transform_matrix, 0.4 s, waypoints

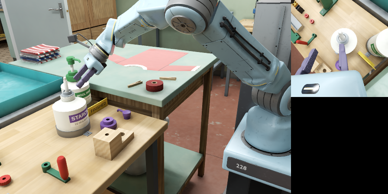R 329 -565 193, 61 -44 -66, -59 -81 0, 60. Base. Camera 844 51 475, -75 -51 -43, -55 84 -4
matrix: 0.533 -0.587 0.609 0.329 -0.385 -0.809 -0.443 -0.565 0.754 0.001 -0.657 0.193; gripper: 0.060
base: 0.000 0.000 0.000

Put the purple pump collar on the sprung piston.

matrix: 0.742 -0.212 0.637 0.329 -0.160 -0.977 -0.139 -0.542 0.652 0.001 -0.759 0.174
